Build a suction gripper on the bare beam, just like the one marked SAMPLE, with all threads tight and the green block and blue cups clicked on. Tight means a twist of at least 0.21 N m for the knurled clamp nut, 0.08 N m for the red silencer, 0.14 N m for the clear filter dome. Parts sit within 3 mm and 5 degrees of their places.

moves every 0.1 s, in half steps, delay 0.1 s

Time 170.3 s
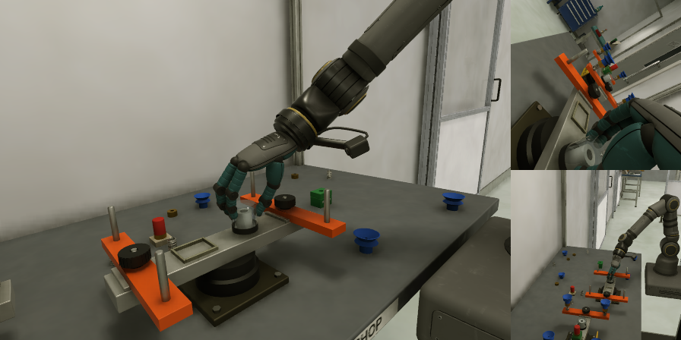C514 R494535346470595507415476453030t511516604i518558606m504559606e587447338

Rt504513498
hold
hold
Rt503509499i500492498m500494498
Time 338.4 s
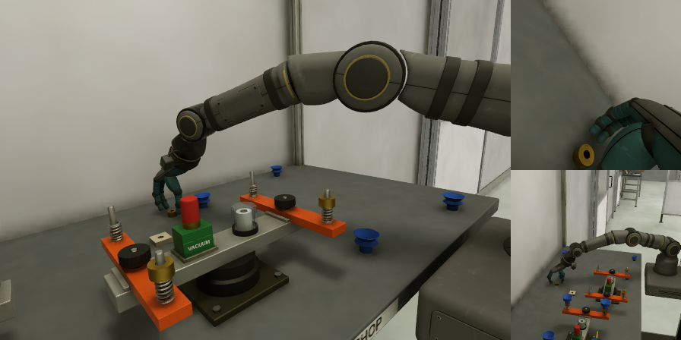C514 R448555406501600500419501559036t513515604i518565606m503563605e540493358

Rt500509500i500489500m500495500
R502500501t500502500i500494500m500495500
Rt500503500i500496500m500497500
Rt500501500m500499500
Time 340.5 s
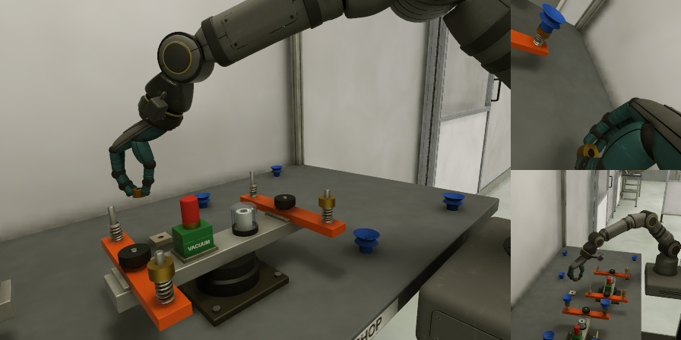C514 R451528358500600501402500522014t513525604i518550605m503553605e553464342

R507460398498474499500
R506472415498478499500
R505488443497486500500
R503498464497490500500
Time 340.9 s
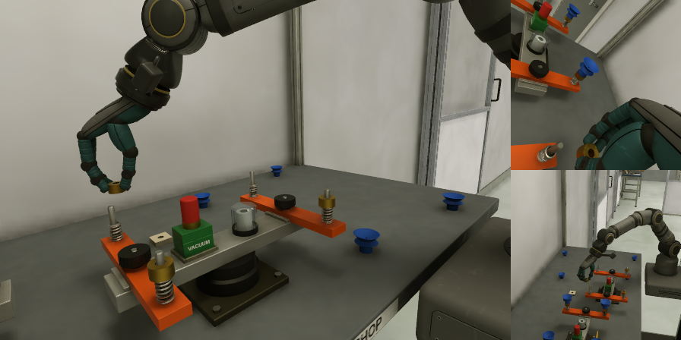C514 R452521341500600501400500507014t513525604i518550605m503553605e555462338

R501504483
hold
hold
R502498501
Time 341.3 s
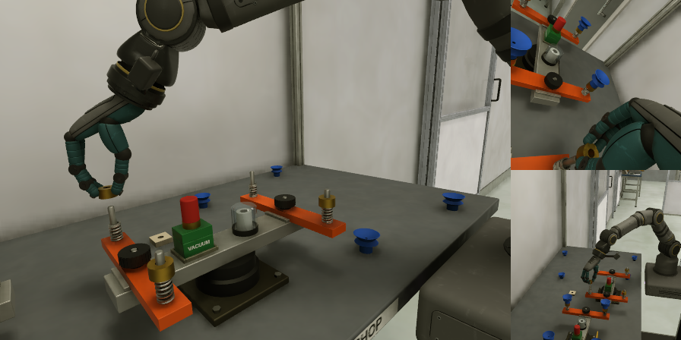C514 R452522338500600500400500504014t513525604i518550605m503553605e555462338

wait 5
R502498504
hold
hold
hold
R507504498
R509510495
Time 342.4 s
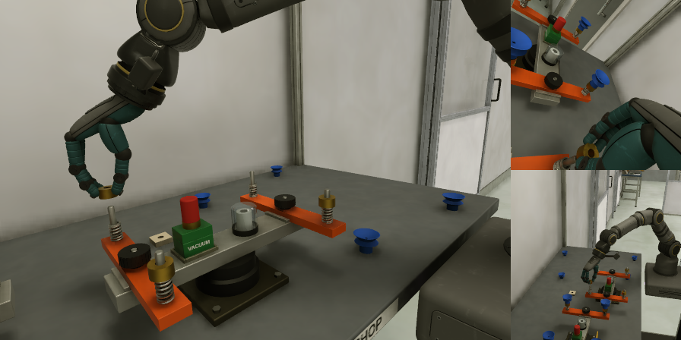C514 R452522338500600500400500504014t513525604i518550605m503553605e555462338

R508514496
R502514501
R495514506
R493514509
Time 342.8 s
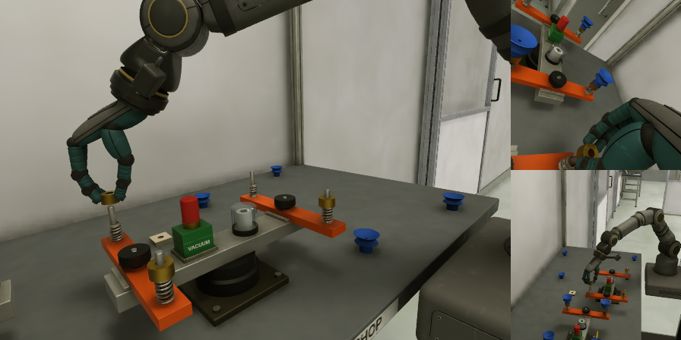C514 R452524337500600500400500504014t513525604i518550605m503553605e555462338

R495512506
R500510503
R504508501
hold
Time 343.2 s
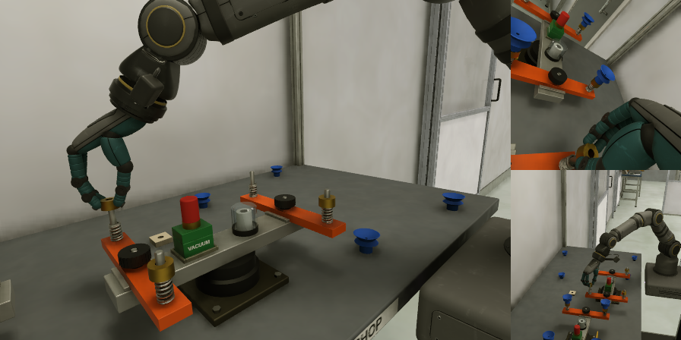C514 R452526338500600499400500504014t513525604i518550605m503553605e555462338

hold
hold
hold
R502508501
R502516501
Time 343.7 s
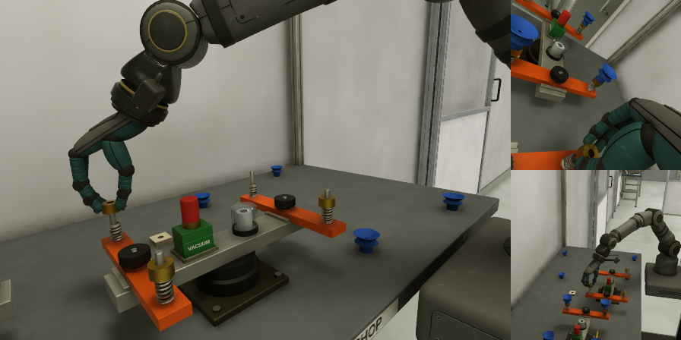C514 R452527338500600500400500504014t513525604i518550605m503553605e555462338

R502522501
R500520503
hold
hold
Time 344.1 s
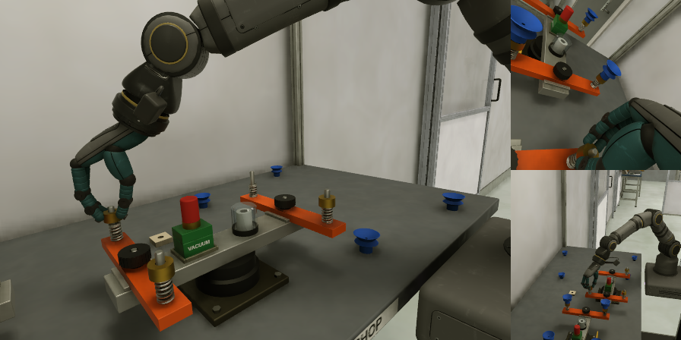C514 R452530338500600500400500504014t513525604i518550605m503553605e554463338

hold
R502500501
hold
hold
Rt500505499i499497499m500498499
